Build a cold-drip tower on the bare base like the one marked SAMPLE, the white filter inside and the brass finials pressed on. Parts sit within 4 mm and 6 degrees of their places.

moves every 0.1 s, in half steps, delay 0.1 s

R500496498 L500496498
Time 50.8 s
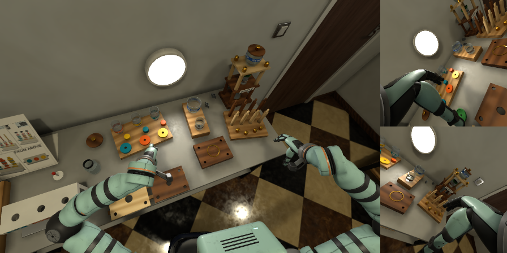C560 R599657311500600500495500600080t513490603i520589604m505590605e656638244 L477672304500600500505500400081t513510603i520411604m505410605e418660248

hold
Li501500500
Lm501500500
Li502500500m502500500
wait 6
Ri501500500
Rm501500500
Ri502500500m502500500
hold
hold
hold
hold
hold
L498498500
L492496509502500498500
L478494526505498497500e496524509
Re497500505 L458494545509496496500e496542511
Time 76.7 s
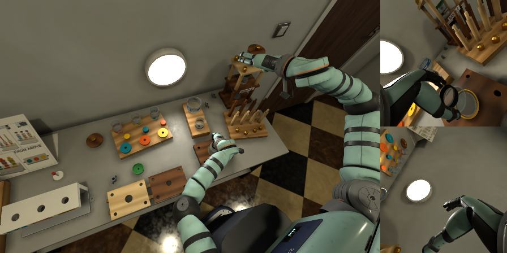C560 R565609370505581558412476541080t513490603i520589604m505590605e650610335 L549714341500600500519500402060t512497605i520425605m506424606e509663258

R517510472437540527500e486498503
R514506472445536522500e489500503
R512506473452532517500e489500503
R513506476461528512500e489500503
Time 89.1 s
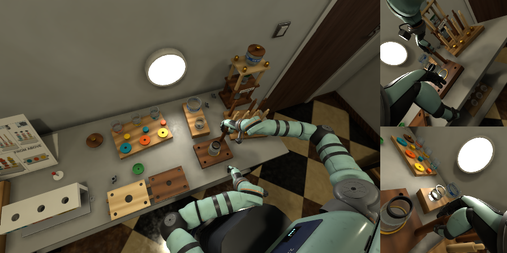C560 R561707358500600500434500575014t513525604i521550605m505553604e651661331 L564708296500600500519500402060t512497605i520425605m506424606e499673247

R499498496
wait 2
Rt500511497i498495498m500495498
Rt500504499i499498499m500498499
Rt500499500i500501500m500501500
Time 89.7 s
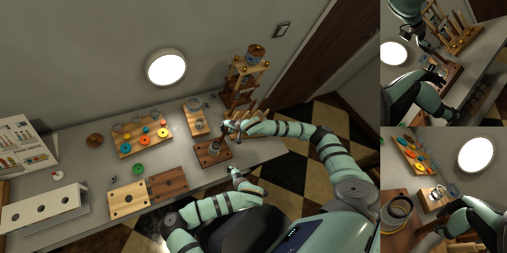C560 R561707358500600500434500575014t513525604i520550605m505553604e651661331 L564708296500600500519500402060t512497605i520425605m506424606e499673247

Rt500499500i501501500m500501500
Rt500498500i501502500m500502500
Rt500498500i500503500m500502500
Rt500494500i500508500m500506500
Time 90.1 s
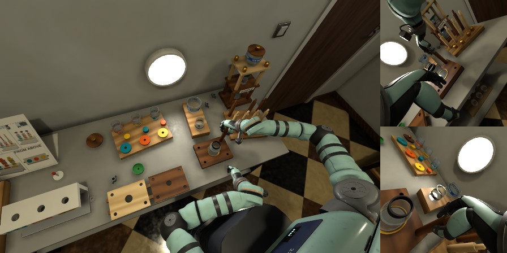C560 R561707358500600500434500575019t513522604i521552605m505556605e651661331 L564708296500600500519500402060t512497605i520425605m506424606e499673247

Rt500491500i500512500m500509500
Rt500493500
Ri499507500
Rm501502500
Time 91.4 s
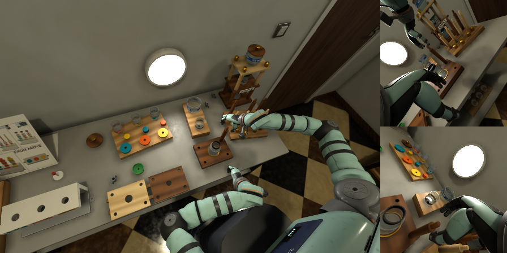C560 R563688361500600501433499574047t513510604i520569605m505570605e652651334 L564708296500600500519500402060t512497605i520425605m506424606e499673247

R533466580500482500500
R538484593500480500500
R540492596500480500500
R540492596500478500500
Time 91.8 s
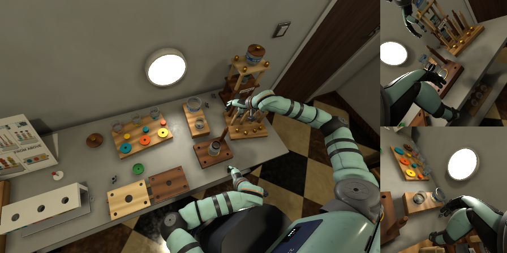C560 R570684378500600499424500565047t513510604i520569605m505570605e655647334 L564708297500600500519500402060t512497605i520425605m506424606e499673247

R539492594503478500500
R538496590503480500500
R532514570501484499500
R522534546501488499500
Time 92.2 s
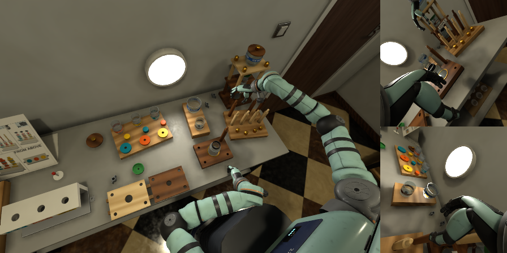C560 R578684399499600499415500552047t513510604i520569605m505570605e648648336 L564708296500600500519500402060t512497605i520425605m506424606e499673246

R512534523
R503524506
R500512497
R500504494
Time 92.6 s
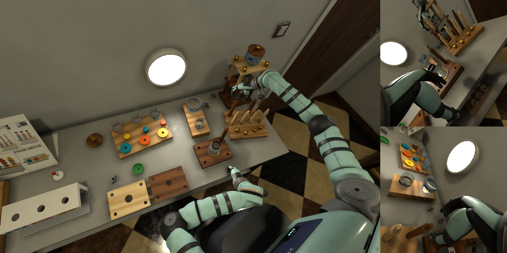C560 R580691404500600499413500549047t513510604i520569605m505570605e645650336 L564708297500600500519500402060t512497605i520425605m506424606e499673246

hold
hold
hold
R499520499t500506501i500495501m500495500
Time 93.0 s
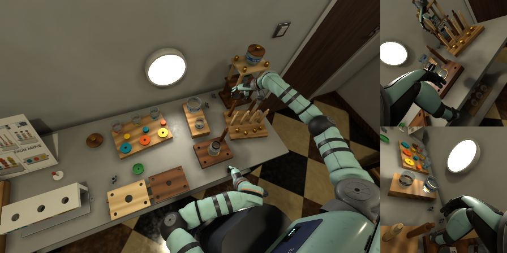C560 R580692404500600500413500549047t513510604i520569605m505570605e645651336 L564708296500600500519500402060t512497605i520425605m506424606e499673247

R499546499
R497558497t500505500i500495500m500495500
R499558496t500504500i500495500m500495500
R500546497t500504500i500494500m500495500
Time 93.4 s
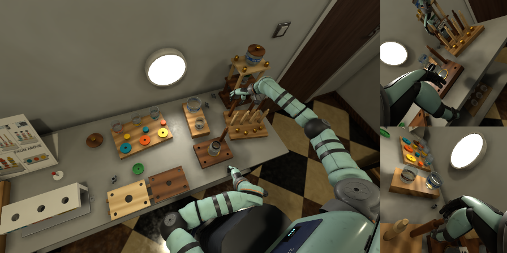C560 R580705404500600499413500549035t513516605i520563605m505564605e643656334 L564708297500600500519500402060t512497605i520425605m506424606e499673247

R501532496t500504500m500495500
R499514496t500505500i500495500m500495500
R499502496t500505500i500494500m500495500
Rt500505500i500494500m500495500
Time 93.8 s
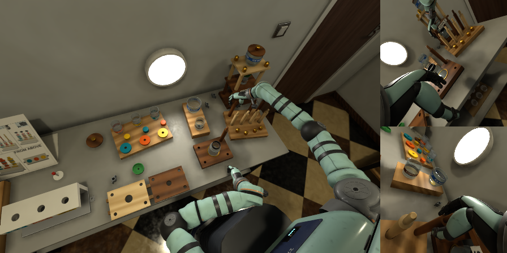C560 R580709404500600500413500549023t513521605i520556606m505558605e641658334 L564708296500600500519500402060t512497605i520425605m506424606e499673247

Rt500505500i500494500m500495500
Rt500501500i500499500m500499500
Rt500506498i500497499m500497499
Rt501511497i499495498m500496498
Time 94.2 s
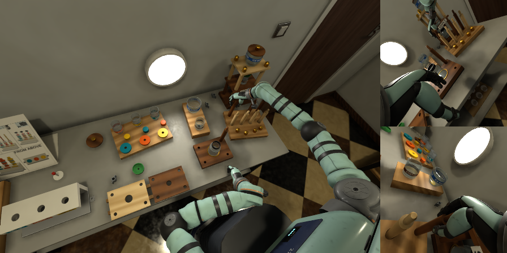C560 R580709404500600500413500549018t513523605i520554606m505555605e641658334 L564708296500600500519500402060t512497605i520425605m506424606e499673247

Rt500507498i499496499m500497499
Rt501507498i499495499m500497499
Rt501509498m500496499
Rt501510497i499494498m500496498
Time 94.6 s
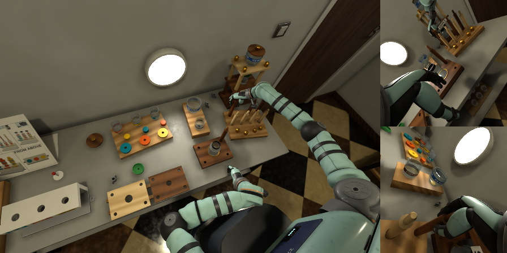C560 R580709404500600500413500549016t513525604i520553606m506554605e641658334 L564708296500600500519500402060t512497605i520425605m506424606e499673247

Rt501511497i499493498m500495498
Ri499492498
R500492497t501512497
R500476497
R499456496m499494498
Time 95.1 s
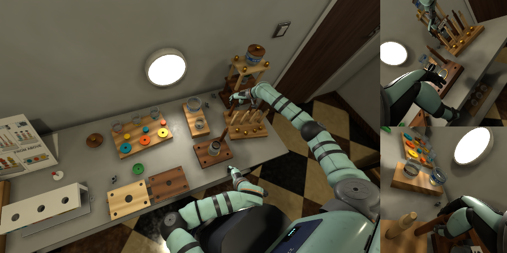C560 R580708404500600500413500549015t513525604i520553606m506553605e642658334 L564708296500600500519500402060t512497605i520425605m506424606e499673247

R493438487t501513496
R484430476
R464446454500504500500t501514496i499492497
R443470433500506500500t502515495i499491497m500494498
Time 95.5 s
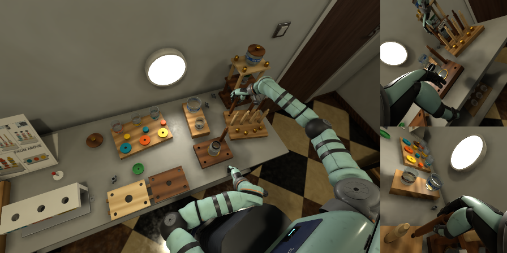C560 R577696401500600500413500550015t513525604i520553606m505553605e646653335 L564708296500600500519500402060t512497605i520425605m506424606e499673246

R433486420500506500500
R431490419500506500500
R431490419500506500500t502515495
R431490419499506501500
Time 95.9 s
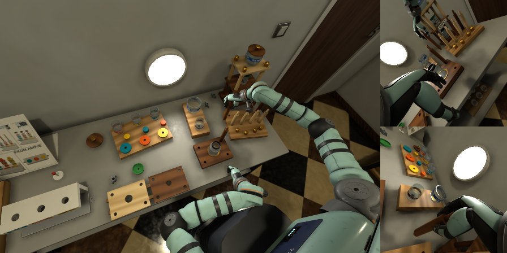C560 R563693384500600501416500554014t513525604i521552605m505553605e645653335 L564708296500600500519500402060t512497605i520425605m506424606e499673247

R431490419499506501500
R431490419500506500500
R430490417500506500500
R431490419500506500500
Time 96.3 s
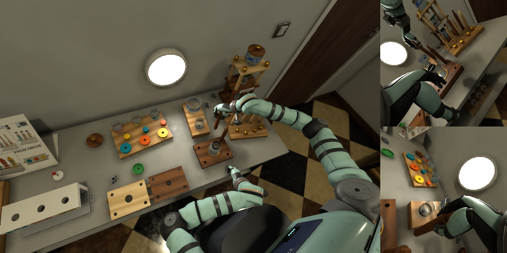C560 R546692364500600501419500558014t513526604i521552606m505553605e637655336 L564708296500600500519500402060t512497605i520425605m506424606e499673247

R431492419499506501500
R433494420499506501500
R446510435500506500500
R463530455
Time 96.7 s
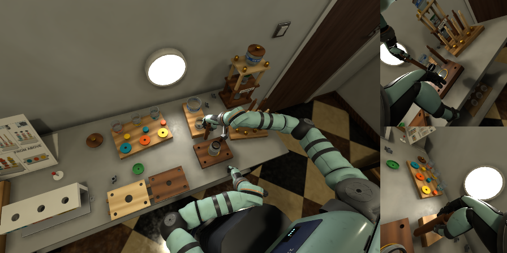C560 R532692348500600501422500562014t513526604i521552606m505553605e624657335 L564708296500600500519500402060t512497605i520425605m506424606e499673247

R481532476t502513496m500495498
R494524492t502510497i498493497m500496498
R500514497
R501506499
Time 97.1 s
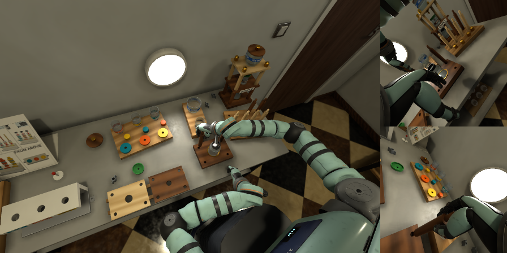C560 R529698346500600501422500562015t513525604i520553605m505553604e622661333 L564708296500600500519500402060t512497605i520425605m506424606e499673247

Ri499493498m500497499
hold
R500496497500502500500
hold
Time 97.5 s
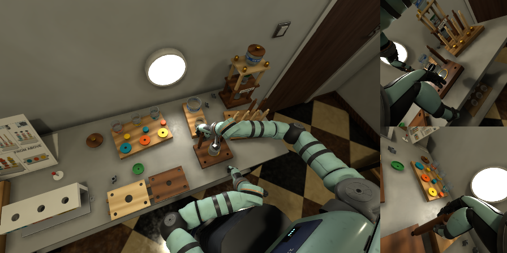C560 R529699346500600500422500563015t513525604i520553605m505553605e622661333 L564708296500600500519500402060t512497605i520425605m506424606e499673247

hold
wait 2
R501498496
hold
hold
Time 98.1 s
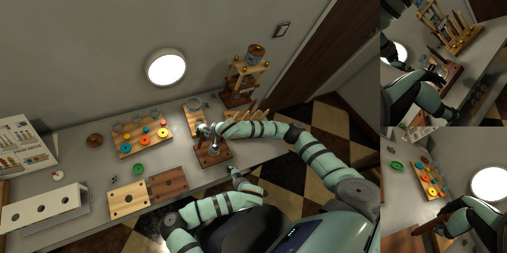C560 R529699345500600500422500563015t513525604i520553605m505553605e622661333 L564708296500600500519500402060t512497605i520425605m506424606e499673247

hold
R501502499
R500506497
R499506499
R499502499
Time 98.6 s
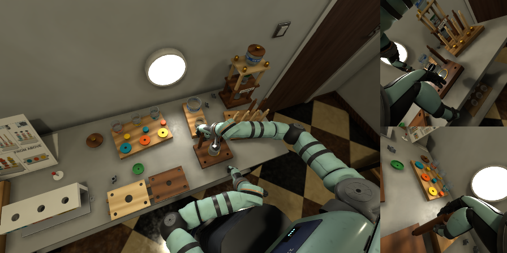C560 R529700345500600500422500563015t513525604i520553605m505553605e622662332 L564708296500600500519500402060t512497605i520425605m506424606e499673247

hold
hold
R503504497
R503510497
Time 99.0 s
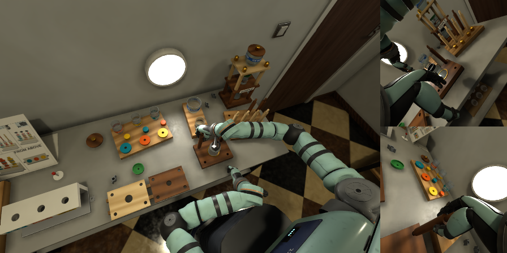C560 R529702346500600500422500563015t513525604i520553605m505553605e622663332 L564708296500600500519500402060t512497605i520425605m506424606e499673247

R501512499
R500514497
R500514500
R500514500
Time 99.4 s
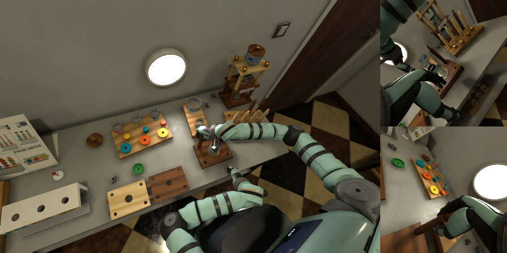C560 R529705346500600500422500563015t513525604i520553605m505553605e622664331 L564708296500600500519500402060t512497605i520425605m506424606e499673247

R500510500
R500504500
hold
hold
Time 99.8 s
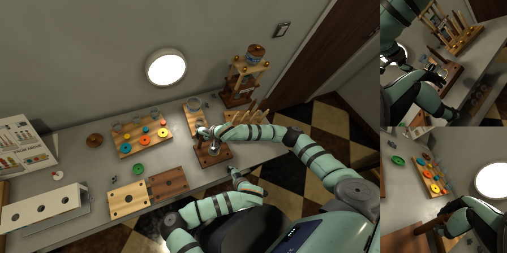C560 R529707346500600500422500563015t513525604i520553605m505553605e622665331 L564708296500600500519500402060t512497605i520425605m506424606e499673247

R500498497t500508498i499494498m500497499
Rt500503500i499498500m500499500
Rt500499500i500501500m500501500
Rt500499500i500502500m500502500
Rt500498500i500502500m500502500
Rt500498500i500503500m500503500
Rt500494500i500506500m500506500
Rt500492500i500509500m500509500
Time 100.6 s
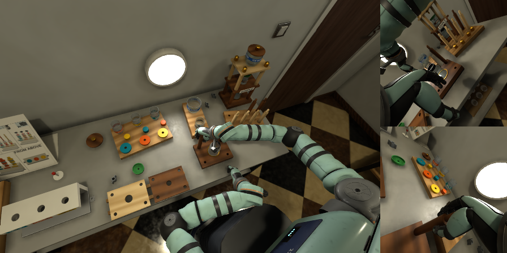C560 R529707346500600500422500563023t513521605i520557605m505557605e622665331 L564708296500600500519500402060t512497605i520425605m506424606e499673247

hold
hold
Rm500502500
hold
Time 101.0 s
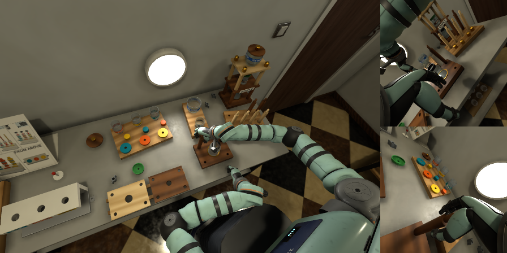C560 R529707346500600500422500563036t513515605i520564605m505564605e622665331 L564708296500600500519500402060t512497605i520425605m506424606e499673247

hold
hold
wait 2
R500470497t500498500i500502500m500502500
R500442497t500495500i500505500m500505500
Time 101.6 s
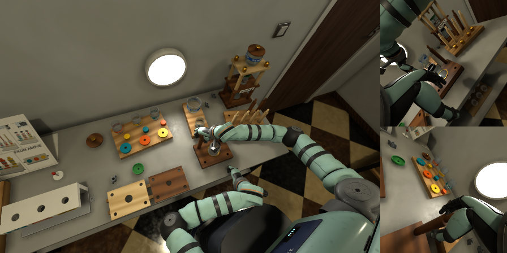C560 R529705346500600500422500563037t513514605i520564605m505565605e622664331 L564708296500600500519500402060t512497605i520425605m506424606e499673247

R500422497t500495500e496456518
R507416499
R534426505500508500500
R565444514500516500500
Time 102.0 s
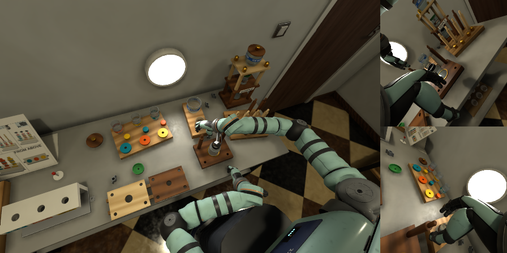C560 R534687347500600501425499566046t513510605i520569605m505569605e624655335 L564708296500600500519500402060t512497605i520425605m506424606e499673247

R588468519499520499500
R599486522499522499500
R605494525500524500500
R603496526500524500500
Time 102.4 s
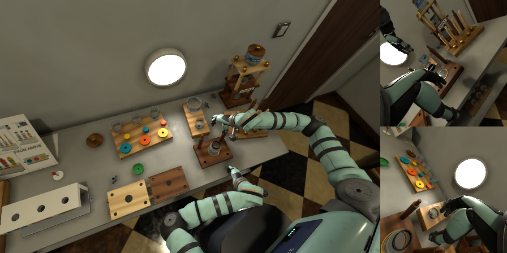C560 R556684353499600501437499578047t513510605i520569605m505569605e643651336 L564708296500600500519500402060t512497605i520425605m506424606e499673247

R599498530500524497500
R598496537500526497500
R595496546499526499500
R590496554499526499500
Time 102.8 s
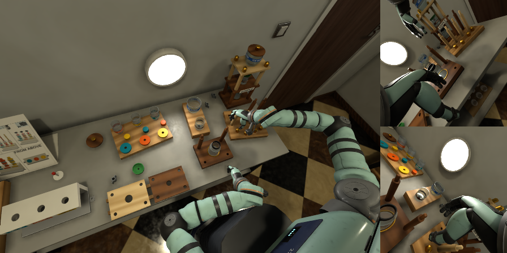C560 R577684362500600500453500588047t513510605i520569605m505569605e661645332 L564708296500600500519500402060t512497605i520425605m506424606e499673247

R581494563501526499500
R574494570501526499500
R567494577500526500500
R560494582500526500500
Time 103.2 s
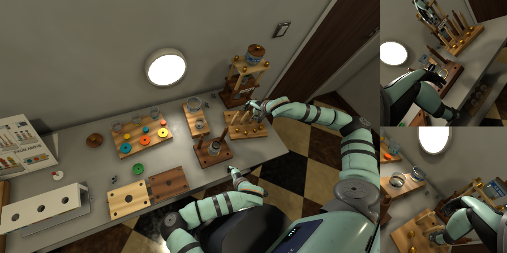C560 R592684377500600500469500595047t513510605i520569605m505569605e669639329 L564708296500600500519500402060t512497605i520425605m506424606e499673246

R556494586501524499500
R550494589501524499500
R547494589501524499500
R547500586503524500500
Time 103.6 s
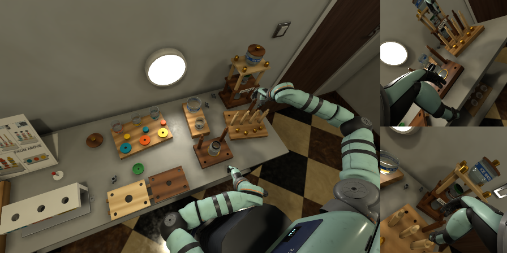C560 R605683399500600499490501599047t513510605i520569605m505569605e667640330 L564708296500600500519500402060t512497605i520425605m506424606e499673246

R537518568503518500500
R526532545501512499500
R512532523
R500522506503502500500
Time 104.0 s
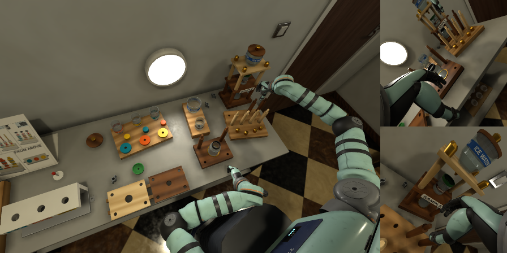C560 R610690409500600499498501600047t513510605i520569605m505569605e663644331 L564708297500600500519500402060t512497605i520425605m506424606e499673246

R497512497
R499506496
hold
R499498496
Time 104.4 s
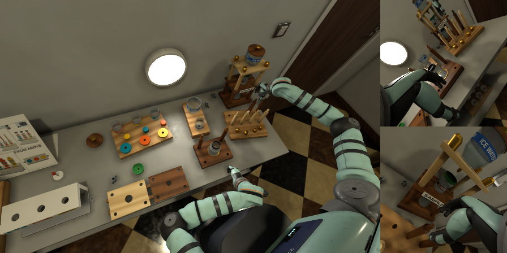C560 R610692409500600500498500600047t513510605i520569605m505569605e663645331 L564708296500600500519500402060t512497605i520425605m506424606e499673246

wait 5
R499494496
hold
hold
hold
R500520497t500506500i500495500m500495500
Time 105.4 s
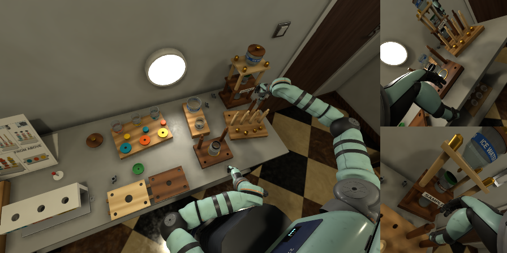C560 R610692408500600500498500600047t513510605i520569605m505569605e663645331 L564708296500600500519500402060t512497605i520425605m506424606e499673246

R501546496
R500556494t500506500i500495500
R500556497t500505500i500494500m500495500
R500548497t500504500i500495500m500496500
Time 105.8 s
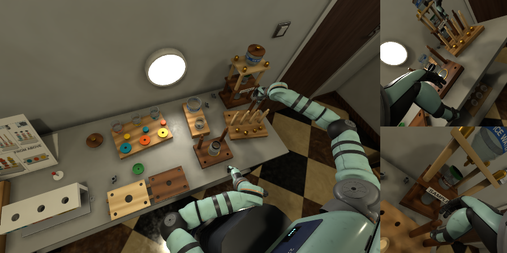C560 R610704408500600500498500600035t513516605i520563605m505564605e662651331 L564708296500600500519500402060t512497605i520425605m506424606e499673246

R500534497t500504500i500494500m500496500
R499514496t500504500i500494500m500496500
Rt500504500i500494500m500496500
R500496497t500505500i500494500m500496500
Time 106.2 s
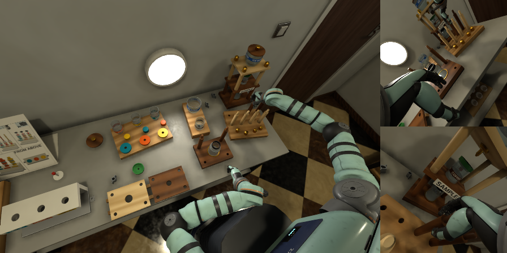C560 R610709408500600500498500600025t513520605i520556606m505559605e661653330 L564708296500600500519500402060t512497605i520425605m506424606e499673246

Rt500505500i500494500m500496501
Rt500505500i500498500m500496501
Rt500501500i499498500m500498500
Rt500504499i499497499m500499499
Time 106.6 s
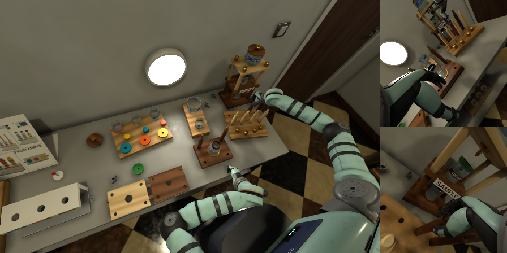C560 R610709408500600500498500600017t513524605i521552606m505555606e661653330 L564708296500600500519500402060t512497605i520425605m506424606e499673246

Rt500508497i499495498m500497498
Rt501511496i499494498m500496498
Rt501510497
Rt501510497i499494498m500495498
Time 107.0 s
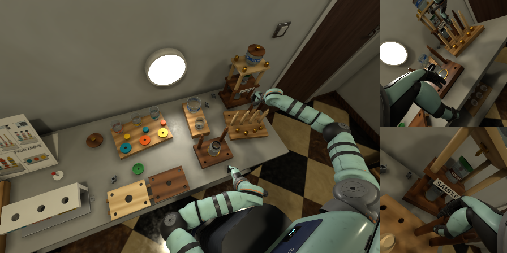C560 R610709408500600500498500600014t513526604i520550605m505555605e661653330 L564708296500600500519500402060t512497605i520425605m506424606e499673246

Rm500494498
Ri499495499
hold
Lt500501500i499498500m500504499
Lt500505500i497494500m499516493
Lt500510499i494489499m499534477
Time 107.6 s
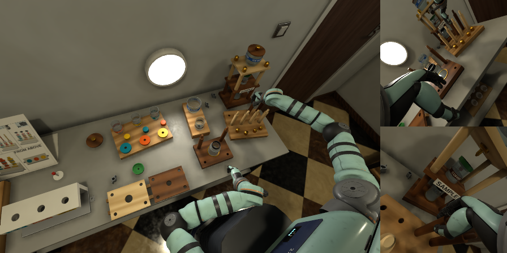C560 R610709408500600500498500600013t513526604i520549605m505555605e661653330 L564708296500600500519500402060t512500605i518421605m505434602e499673246

Lt501512499i494489499m499534465
Li495492498m502522465
Lt500505499
Lm500502490
